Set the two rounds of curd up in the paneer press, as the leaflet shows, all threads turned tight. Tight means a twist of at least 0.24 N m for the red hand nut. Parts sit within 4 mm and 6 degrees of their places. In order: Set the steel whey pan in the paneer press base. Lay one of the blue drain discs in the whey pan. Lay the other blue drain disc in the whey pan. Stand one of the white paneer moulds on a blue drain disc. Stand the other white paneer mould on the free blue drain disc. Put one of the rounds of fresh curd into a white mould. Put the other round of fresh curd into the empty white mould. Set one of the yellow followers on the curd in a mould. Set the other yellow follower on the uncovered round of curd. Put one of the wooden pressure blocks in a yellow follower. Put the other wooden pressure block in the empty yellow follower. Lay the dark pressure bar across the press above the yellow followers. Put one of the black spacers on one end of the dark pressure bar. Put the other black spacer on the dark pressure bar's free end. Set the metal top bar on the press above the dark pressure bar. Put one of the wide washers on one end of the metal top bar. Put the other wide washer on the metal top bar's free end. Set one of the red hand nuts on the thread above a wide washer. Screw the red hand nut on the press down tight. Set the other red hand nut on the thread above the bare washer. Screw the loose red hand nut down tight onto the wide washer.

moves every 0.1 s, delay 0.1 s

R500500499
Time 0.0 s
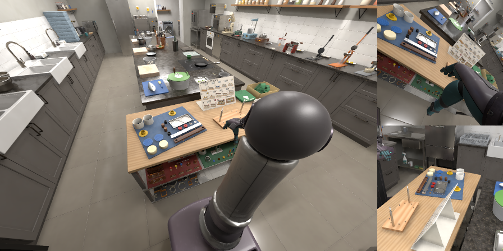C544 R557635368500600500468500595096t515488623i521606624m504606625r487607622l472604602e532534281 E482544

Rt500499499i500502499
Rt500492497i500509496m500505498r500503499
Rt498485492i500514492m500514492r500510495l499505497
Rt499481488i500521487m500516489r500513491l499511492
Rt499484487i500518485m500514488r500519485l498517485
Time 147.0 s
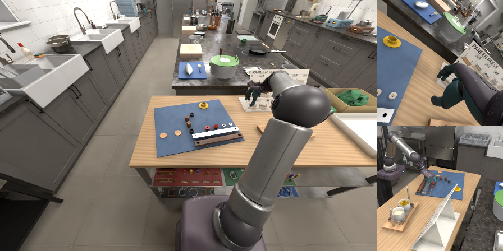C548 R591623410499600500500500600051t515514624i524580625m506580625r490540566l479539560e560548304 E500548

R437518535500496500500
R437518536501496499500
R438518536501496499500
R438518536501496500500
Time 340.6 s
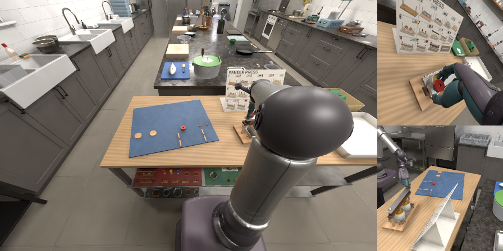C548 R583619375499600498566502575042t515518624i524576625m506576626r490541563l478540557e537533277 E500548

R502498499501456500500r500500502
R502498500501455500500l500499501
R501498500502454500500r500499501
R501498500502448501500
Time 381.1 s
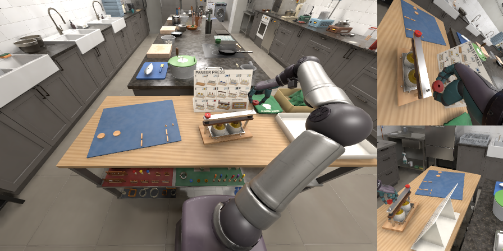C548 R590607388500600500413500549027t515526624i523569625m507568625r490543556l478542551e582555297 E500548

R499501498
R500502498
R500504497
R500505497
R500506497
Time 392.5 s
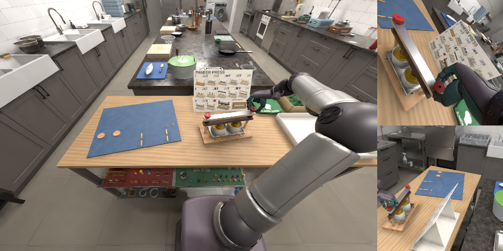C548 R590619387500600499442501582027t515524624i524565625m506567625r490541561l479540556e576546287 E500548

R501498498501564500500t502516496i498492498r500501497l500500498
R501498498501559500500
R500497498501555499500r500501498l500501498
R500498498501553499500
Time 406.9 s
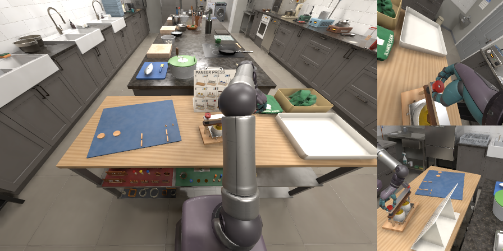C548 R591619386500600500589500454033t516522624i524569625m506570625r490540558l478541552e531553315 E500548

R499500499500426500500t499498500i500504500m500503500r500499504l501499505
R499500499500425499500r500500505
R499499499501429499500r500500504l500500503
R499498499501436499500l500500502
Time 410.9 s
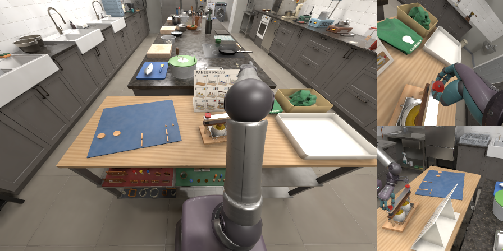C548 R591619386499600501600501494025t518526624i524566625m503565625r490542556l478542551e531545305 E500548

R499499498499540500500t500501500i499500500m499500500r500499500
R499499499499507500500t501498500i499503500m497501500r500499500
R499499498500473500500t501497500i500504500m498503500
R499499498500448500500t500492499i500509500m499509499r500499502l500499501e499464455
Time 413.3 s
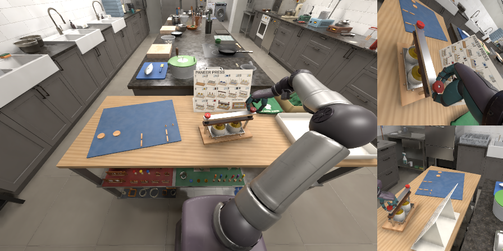C548 R590619386500600500416500554031t516522624i524568625m506568626r490540566l479539559e582553294 E500548

R500499498500565500500t500506499i500498499m500496498
R501499498501570500500t501523494i499491497m500489495r500501498l500500498
R502499499501569499500t503536487i498485494m499481492r500500497l501500497
R502499498501566499500t504539484i497482494m499478491r500500497
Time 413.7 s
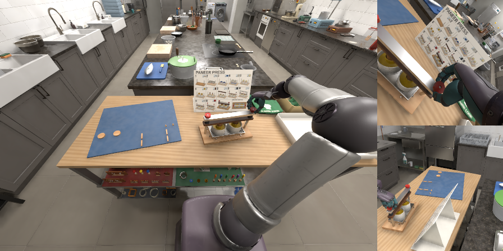C548 R590619386499600499467501594026t516525624i524565625m507568625r490540565l478539558e571543286 E500548

R502499498501561499500i497481493m499477490r500500497l501501497
R502499498502556499500r500500497
R502499498501553499500r500500497l500500498
R501499498501552499500r500500497l500500498
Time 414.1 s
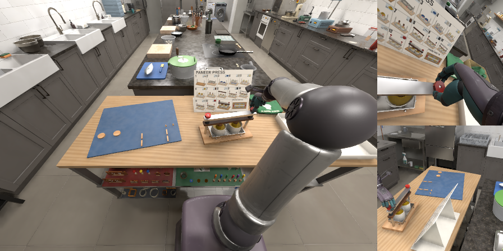C548 R590619386499600499532501595025t516527624i524565625m507568625r490540561l479540555e553536284 E500548

R501499498501553499500
R501499497500556499500r500501497l500501498
R501499497500562499500
R501499497499568499500e470521545
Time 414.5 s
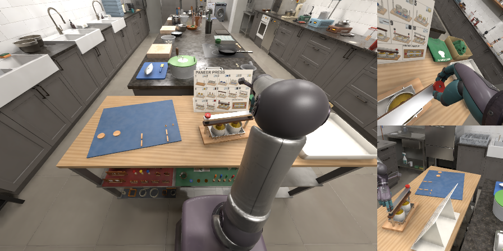C548 R590619386498600500574501567025t517527624i525565625m507568625r490540558l479540553e540537289 E500548

R501498497499572498500t502536484r499501499l500501499
R501498497499574498500
R500499497499575499500
R499499497499566499500t500524492i498489497m499486495
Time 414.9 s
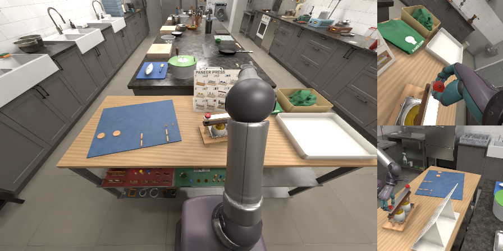C548 R591619386499600501599501488025t518526624i524565625m507567625r490542557l478542551e532544303 E500548

R499499497499545500500t500504499i500498499m500498499
R499499497499516500500t500499500i500502500m500502500
R499499497499480500500t500497500i500504500m500504500
R499499498500452500500t499493500i500508500m500507500r500499502l500499501
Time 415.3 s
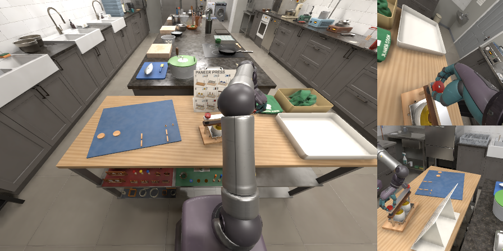C548 R591619386500600501584500446029t519524624i525567625m507569625r490542556l478542551e531555317 E500548

R499499498500435500500t497492500i499509500r501498503l500498504
R499500499500428500500t497494500i499505501m499504500r500499506l500499503
R498500500500425499500t498499500m499501500r500500504l501499505
R498500500501427499500r500499503
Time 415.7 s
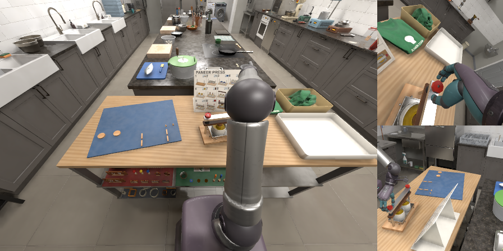C548 R591619386499600500600501509045t516516624i524576625m507576626r490540561l478540555e531544304 E500548

R498499500501432499500t499502500r500500502l501499504
R499498499502439499500r500500502l500500502
R500497500502443499500r500500502
R500497499502446499500r500500502l500500501
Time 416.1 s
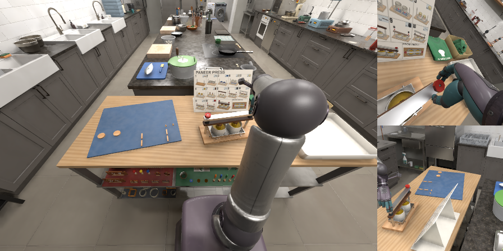C548 R590620386498600498569502573042t515518624i524575626m506576626r490540564l479539559e540537290 E500548

R501497500502447499500
R501497500502446499500r500501501
R501497500503443499500
R500497500503438500500e559517499
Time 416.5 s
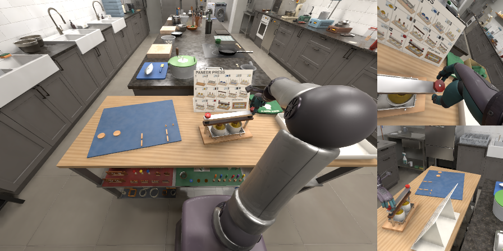C548 R590620386499600498525502597042t515518624i524575626m506576626r490540566l479539560e553536284 E500548

R500496500503433501500
R500496500503429501500t500505500i500493500m500495500
R501497500502426501500
R501498499502432501500i500493500m500495500
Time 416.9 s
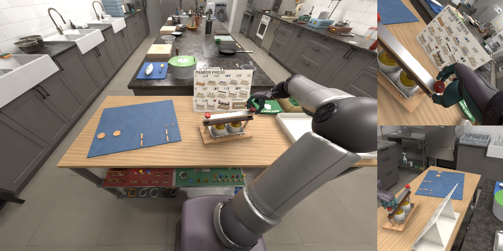C548 R590619386501600499449502586037t515520624i524571626m506573626r490540566l479539560e571543286 E500548

R501499499502452501500t500504500i500493500m500495500
R501499498t500504500i500498499m500495500
Rt500499500m500494500
R500499498500496500500t500510498i499491498m500495498r500500499l500500499
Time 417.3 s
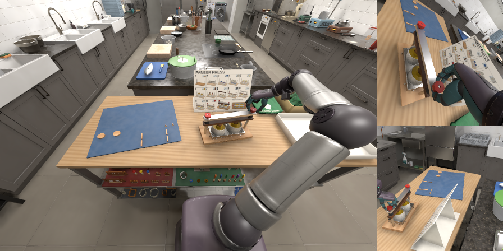C548 R590619386500600500414500550029t516524625i524567626m506568626r490540566l479539560e583554294 E500548

Rt501524493i498484496m500488495r500500497l501500497
Rt503537485i497478493m499482491
Rt504539483i496478492m499480491r500500497l501501497
R500499499500505500500t504540482i495477491m499479490r500500497
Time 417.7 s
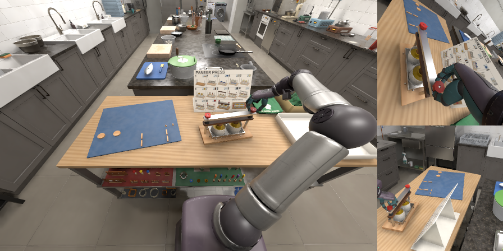C548 R590619386500600500413500548025t515526624i525565625m506567625r490540563l479539557e583555295 E500548

R500499500500518500500r500500497l500500498
R500498500500533500500r500500497l500500498
R501498501500544500500i498476491r500500497l500500498
R501499500500549499500
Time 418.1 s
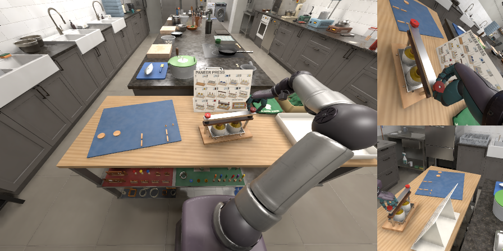C548 R590619386500600500421500561025t516526624i522565626m504566625r490540560l479540555e581552292 E500548

R501499500501551499500r500501498l500501498
R501499499501551499500
R501499499501551500500t503535485i496480493m501482492r500501498l500501498
R501499498501550500500t502529490i496484495m501485494
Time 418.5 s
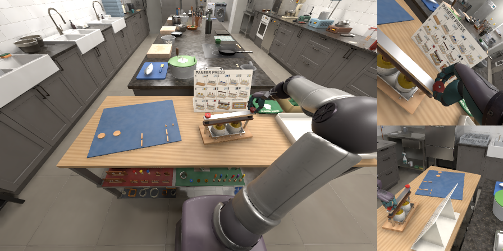C548 R590619387500600499470501595024t515526624i525564625m505567625r490541557l479541552e570542285 E500548

R501499498500550500500r499501499l500501499
R500499498500550499500t502530489i496483494
R500499498500551499500t503534487i496480493m499482492r499502499
R500499498501551499500t504537484i496478492m499480491
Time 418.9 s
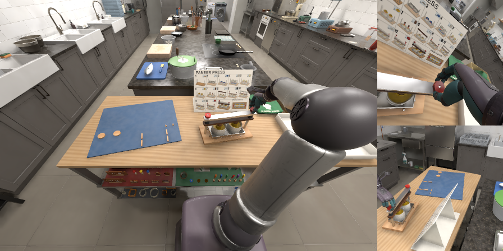C548 R590619387499600499525501597025t515526624i525564626m506567626r490542556l478542551e555537283 E500548

R501499498501551499500t505539482i495477491m499479490
R501499498500550499500
R501499498500551499500
R501499497499551499500
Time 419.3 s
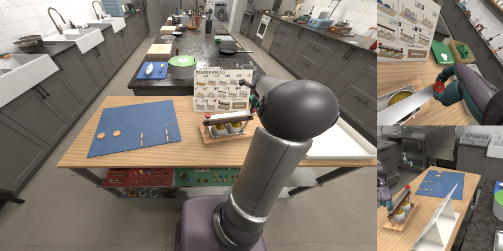C548 R590619387499600500567500574025t514526624i523565626m505567625r490543556l478542551e542536287 E500548

R501499497499552499500
R501499497499552499500
R500499497499552499500
R500499496499551500500
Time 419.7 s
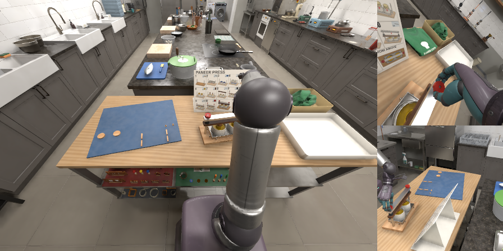C548 R591619387499600501596500528025t514526624i523565626m505567625r490543556l478542551e533540297 E500548

R500499496499551500500
R499499496498552501500
R499499497498552501500
R498499497498547501500t513539483m499477489
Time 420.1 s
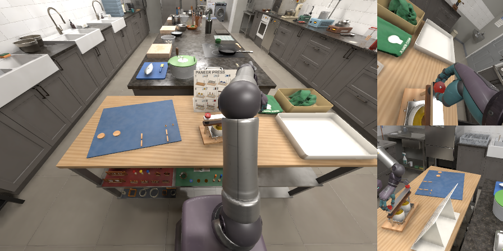C548 R591619386501600502596500473024t508526623i523563626m506568626r490543556l478542551e529549310 E500548

R497499497499533501500t516539483i498480492m499476489
hold
R499499499500497500500t519539482
R500499500
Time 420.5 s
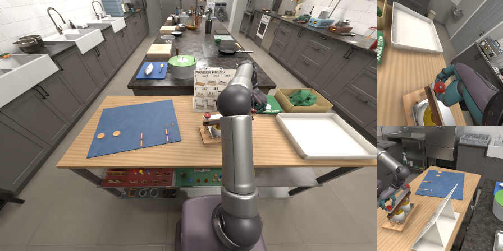C548 R591619386501600501578500437023t506527623i526561625m505569626r490543556l478542551e531557320 E500548

Rt519539482i494481492m500475488
hold
Rt519539482
R500500499500500500500
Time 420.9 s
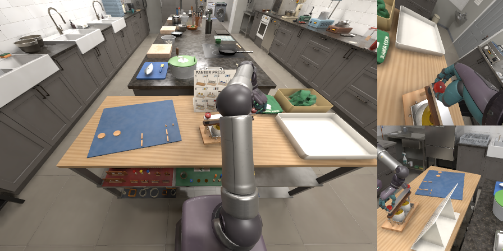C548 R592619386502600501583499444023t507527623i525562625m502568625r490543556l478542551e530556319 E500548

hold
Rt520540481i495479491m503477489
hold
Rt517535486i496482493m502479491
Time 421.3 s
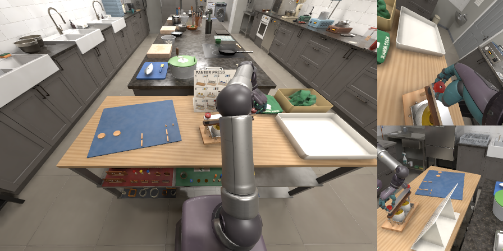C548 R592619386502600501583499444024t509526623i525562626m505568625r490543556l478542551e530556319 E500548

R501499500t507516496i498492497m499491497
R501499500500502501500t499500500i500501500m499500500
Rt499498500i500503500m499502500
R501499500500501501500t501496500i500505500m499503500
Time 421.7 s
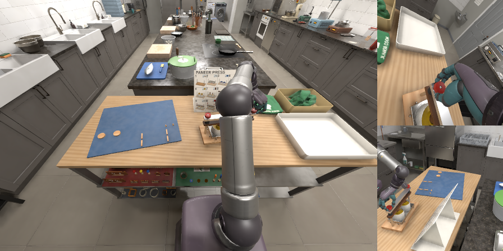C548 R592619386502600501582499443027t508525624i525563626m504570626r490543556l478542551e530556319 E500548

R500495499t504489499i501515499m499511499r500498504l500499503
R500489499t506490500i499513500m501511499
R500480499t505495501i498508500m502504500r500498507l501498506
R500473499t503497501i498504500m502500500l500499503
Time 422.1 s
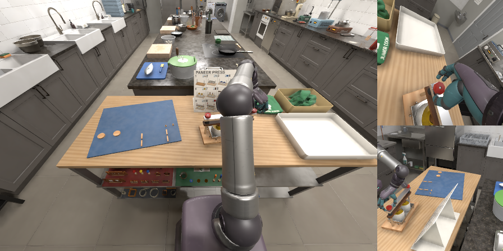C548 R592617386501600501582500443050t512514623i525577625m504581625r490541559l478541554e531556319 E500548

R500474498500497500500t501487501i499515500m501511500r500500504l500500503
R499477496500494500500t501486500i500515500m501514500l500500502
R498481494499489500500r500500502
R497482491499484500500
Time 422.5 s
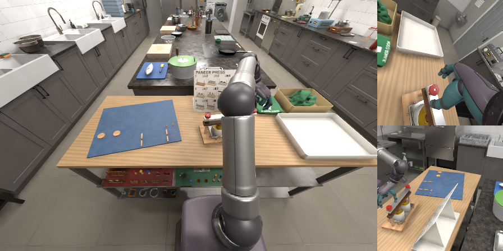C548 R592610386501600501584499446074t515502625i524591626m506592626r490541564l478540558e531554317 E500548

R496484489500480501500l501500501
R495485486500477501500r500500501
R494488484500476501500
R493490483500476500500l500499501
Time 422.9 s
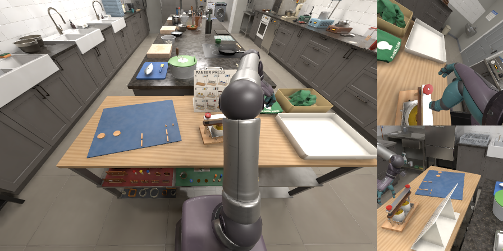C548 R590605383500600501594500465078t515500624i524593625m506594625r490540566l479540559e530548309 E500548

R493491482500476500500
R492492481500476500500
R492493479500476500500
R491494478500476500500
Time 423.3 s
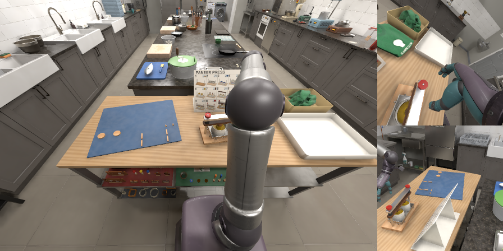C548 R588602378500600501600500491078t515500624i524593625m506594625r490540566l478539560e529540296 E500548

R491495477500476500500
R490495476500476500500
R490495476500477500500
R491496476499479500500
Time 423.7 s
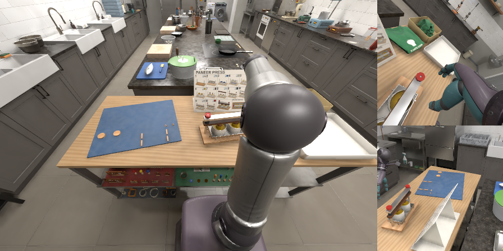C548 R585600371500600501598500518078t515500624i524593625m506594625r490540566l478539560e531534281 E500548

R492496479499484500500
R494497484500488500500
R496498489
hold
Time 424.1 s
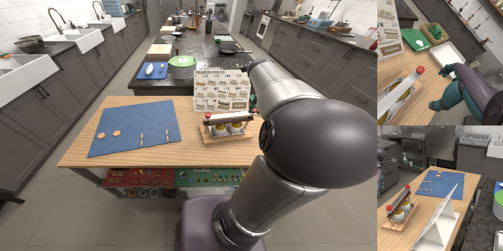C548 R582599365500600500594500535078t515500624i524593625m506594625r490540566l478539560e534532269 E500548

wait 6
R501499498
hold
hold
R501500499
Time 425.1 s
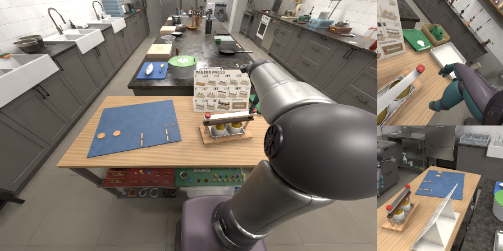C548 R582599364500600500593500537078t515500624i524593625m506594625r490540566l478539560e534531266 E500548

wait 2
R501494499
R501488499t500507500i500494500m500494500
R501485501500498501500t500513500i500488500m500488500
R502486504500495500500t500513500i500488500m500488500
